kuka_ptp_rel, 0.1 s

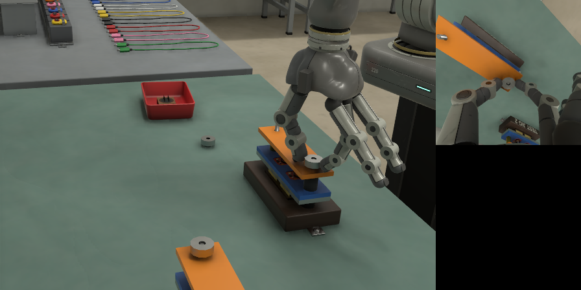R joints 6 24 30 111 -31 57 -89, 527 160 126, 0 0 -100, -28 96 0, 25, tips 0 -25 176, 30 125 157, 0 24 178, -30 124 157. Torso joints 688. Camera 1179 768 552, -54 -72 -43, -81 58 5

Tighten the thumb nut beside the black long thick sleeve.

PTP_REL {A1 -1.22, A2 -0.28, A3 -1.47, A4 0.02, A5 0.92, A6 -0.17, A7 6.50}
GRIP(6.3)
SET_thumb({thumb_x 0.0, thumb_y 10.4, thumb_z -6.1})
SET_index({index_x 0.0, index_y -2.2, index_z 1.7})
SET_middle({middle_x 0.0, middle_y -15.1, middle_z -10.7})
SET_ring({ring_x 0.0, ring_y -2.1, ring_z 1.6})
